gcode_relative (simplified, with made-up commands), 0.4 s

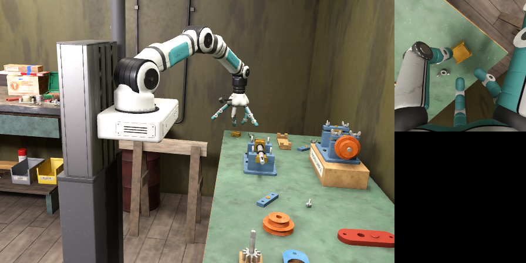R 394 633 72, 0 0 -100, 33 95 0, 50, tips 0 -33 146, 113 -37 129, 20 27 146, -20 27 146, -111 -36 131. Base. Camera 383 -1161 528, -10 96 -28, 99 11 4

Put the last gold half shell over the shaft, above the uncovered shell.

G91 G1 X-0.1 Y0.0 Z-41.9 A0.0 B0.0 C0.0 S50.2
